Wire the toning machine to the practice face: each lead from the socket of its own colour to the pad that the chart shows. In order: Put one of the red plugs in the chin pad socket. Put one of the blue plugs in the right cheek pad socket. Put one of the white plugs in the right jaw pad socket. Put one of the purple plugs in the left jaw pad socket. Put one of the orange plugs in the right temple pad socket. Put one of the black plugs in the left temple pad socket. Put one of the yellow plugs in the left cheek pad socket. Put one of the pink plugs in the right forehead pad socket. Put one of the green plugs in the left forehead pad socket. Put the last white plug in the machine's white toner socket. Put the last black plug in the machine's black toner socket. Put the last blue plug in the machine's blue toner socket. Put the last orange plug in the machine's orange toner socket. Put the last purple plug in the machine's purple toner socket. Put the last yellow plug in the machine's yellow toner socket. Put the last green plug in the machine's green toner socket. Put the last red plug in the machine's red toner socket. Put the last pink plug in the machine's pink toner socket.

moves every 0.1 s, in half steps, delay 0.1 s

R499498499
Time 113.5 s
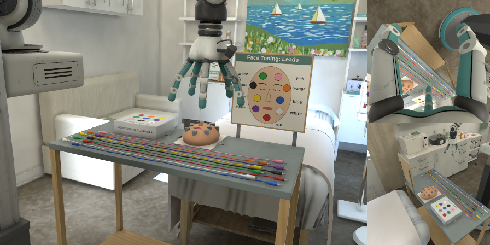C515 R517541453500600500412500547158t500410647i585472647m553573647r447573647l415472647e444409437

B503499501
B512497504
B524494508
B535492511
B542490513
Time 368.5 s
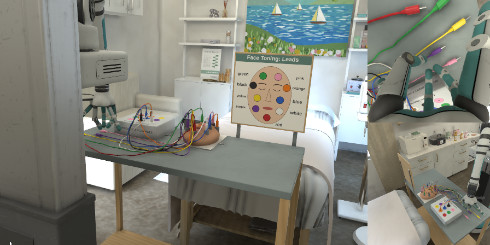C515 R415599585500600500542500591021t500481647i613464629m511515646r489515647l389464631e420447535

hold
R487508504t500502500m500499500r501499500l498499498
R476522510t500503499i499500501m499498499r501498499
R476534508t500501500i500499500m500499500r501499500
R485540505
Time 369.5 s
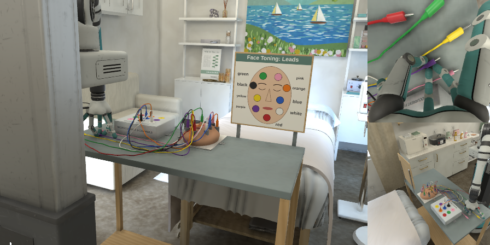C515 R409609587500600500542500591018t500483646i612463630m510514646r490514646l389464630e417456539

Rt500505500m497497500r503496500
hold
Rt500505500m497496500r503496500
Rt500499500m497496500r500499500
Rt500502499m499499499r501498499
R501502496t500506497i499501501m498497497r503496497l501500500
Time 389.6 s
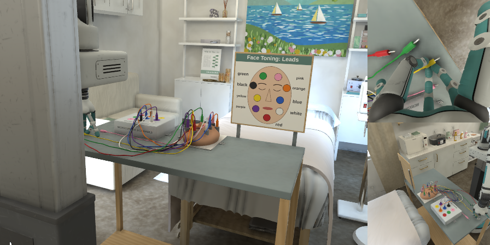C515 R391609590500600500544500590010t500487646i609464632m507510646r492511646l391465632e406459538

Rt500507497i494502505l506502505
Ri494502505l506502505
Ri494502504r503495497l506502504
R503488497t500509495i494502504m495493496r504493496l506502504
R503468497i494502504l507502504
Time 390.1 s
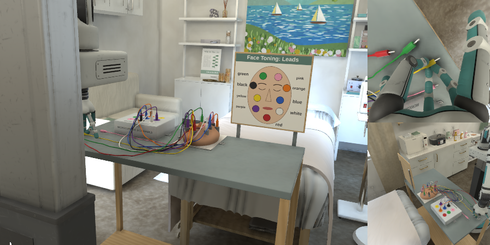C515 R391608590500600500544500590009t500488646i600467639m507510646r493511646l400468639e406459537

R510440501500490497500t500510495i493502504r505492496l507502504
R526418505498470493500m495492496l507502504
R546410513497446489500
R564414520495422482500i496501502m495492495l505501503
R575418523500410477500
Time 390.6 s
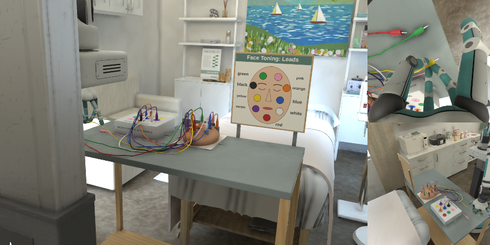C515 R398591592506600500515499599009t500488647i593469643m507510647r493510647l408470644e410445532

R577420524502406477500t500510494i496501502
R570434520505416480500
R558460514507432484500
R540504511505454489500
R523552505504476493500
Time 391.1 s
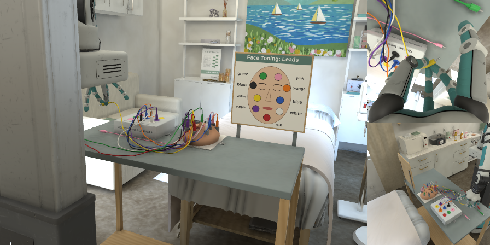C515 R417575598519597514444499583008t500488647i589471645m507510647r493510647l411471645e416435527

R511574503
R506566500
R503540497
R501516496
hold
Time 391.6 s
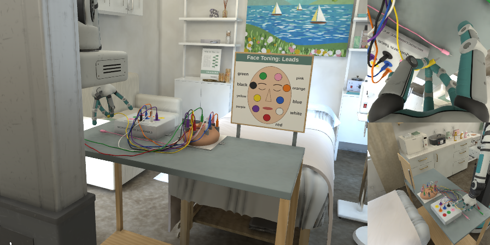C515 R419590599520597516439500579008t500488647i589471645m507510647r493510647l411471645e416445533

hold
R506508500t500509495m497493496r504493496
R509520503t500508496m497494496r503494496
R507522501t500507497m498495497r502495497
R506518500t500506496r502496497
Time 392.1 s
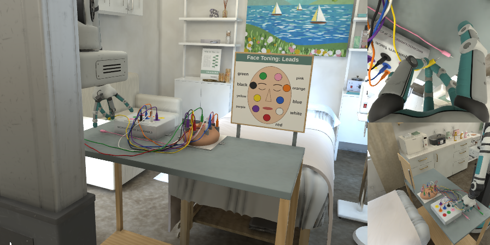C515 R420594600520597516439500579009t500487647i589471645m507510647r493510646l411471645e416448535

R506514500i501500499l499500499
R506518500t500506497i503500499m498496498r501497499l497500499
R507520501i504499498r500497499l496499498
R509516503i504499498l496499498
R504506501i503499498l497499498
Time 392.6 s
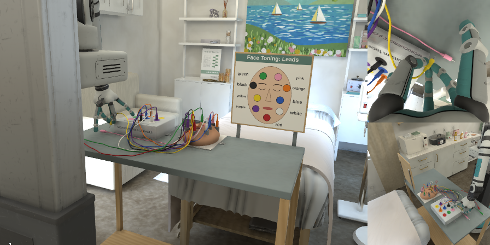C515 R421599601520597516439500579008t500488647i593470644m508510647r493509646l407470644e417451537

Rt500505497i503499498r500498499l497499498
R501498496m497495497
Ri502499499r500499500l498499499
R500496497t500505497i502499499m496494496r501497499
R496482493t500508495i499500500m494492494r503495497l501500500
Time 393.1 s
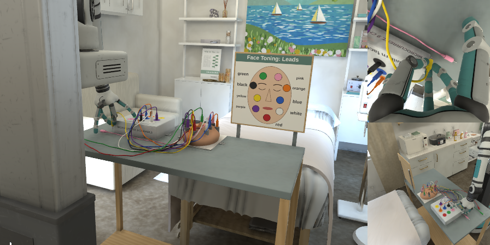C515 R421599601520597516439500579009t500488646i596469642m508510647r493510646l404469642e417451537

R488464489t500509495i496501502m494491494r503494497l504501502
R487432485i495502503r504495496l505502503
R490404487i496502502
R498394493500502500500
R510404498499508501500i498501501r504496497l502501501
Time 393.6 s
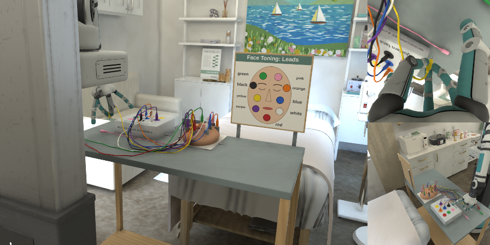C515 R419580598521596516439499579007t500488646i591471644m508510647r493508645l409470644e416437528

R536436509496526504500
R564468520496546507500
R592490528495566511500
R611496532495580514500
R619498534497586514500
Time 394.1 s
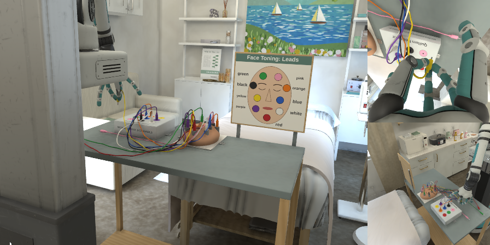C515 R437571604517599503483500599008t500489646i590471645m508510647r493509645l410471645e428437529

R619498534500588514500
R619498532503588514500
R617498532507586513500t501509495i499500500m494491494r504497498l501500500
R605500529509576511500
R588508524507564510500
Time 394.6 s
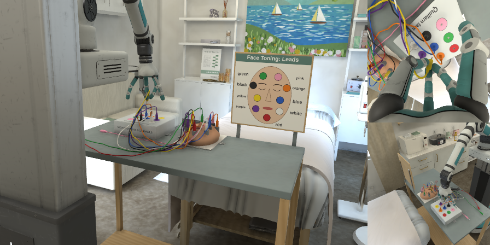C515 R466571613504600498554500584008t500489646i589471645m508510647r493509646l411471645e447448534

R558532514506542506500
R533554506504522501500
R513556501
R503542500501502499500
R500522497
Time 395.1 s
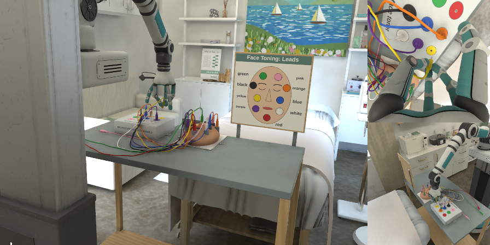C515 R477582616500600500575500566008t500489646i589471645m508510647r493509646l411471645e453459537

hold
hold
Rt501508495m493491493
R500500497t501508496m493492494r504498498
R499508496t501507497m494492495
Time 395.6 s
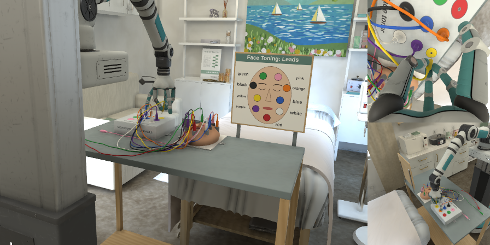C515 R477584616500600500575499566008t500489646i589471645m508510646r493509646l411471645e453460537

R499518496t501506497m494493495r503499499
R500518497t501505497r502499499
R500516497t501505497
R500512497t501505497i501500500m495493495r502499499
R500508497t501504498l499500500
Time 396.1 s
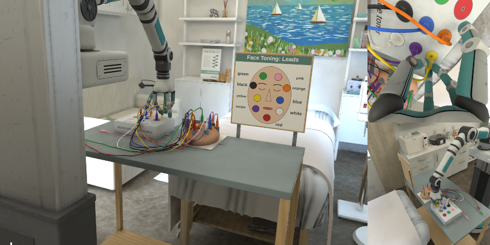C515 R476589616500600500575500566008t500489646i589471645m507511647r493510646l411471645e453463539

R497502500t501504498i502499500l498499499
R496500501t501504498
R494500503t501504498i501499499r502500499l498499499
R493502504t501504498i501500499
Rt501504498m495494496
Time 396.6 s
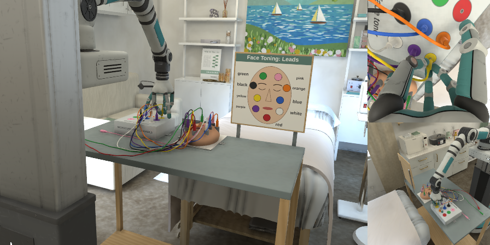C515 R475590617500600500575499566008t500489646i591470644m507511646r493510646l408470644e452464539

Rt501504498
hold
hold
R503498497t501511494i504499498m493487492r507494496l496499498
Rt501521486m488480485r513486489
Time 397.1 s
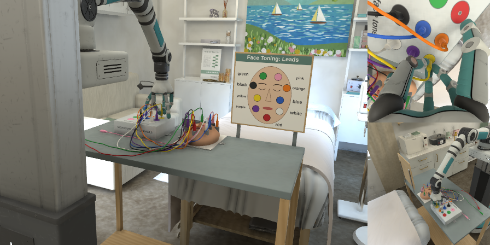C515 R475590618500600500575499566007t500489646i594470643m507510646r493509646l406470643e452465539

R501498499t501528478i501499499m484475478r517480482l499500499
R501498499t501528478i497501501l502501501
R501504499t501527478i496501502m483475477r515482483l504501502
R501510496t501527478i496501502
R501516496t501524482i497501502m485476480r513483486l503501502
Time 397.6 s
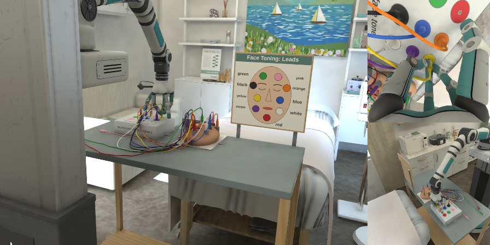C515 R475591618500600500575499566005t500491645i591470644m507510646r495509645l409470644e452465539

R500522494t501526480m483474477r514481484
R500522494t502526480l502501501
R500528492t502526480
R500532492499500501500t500527478m484477480r514479481
R500532492
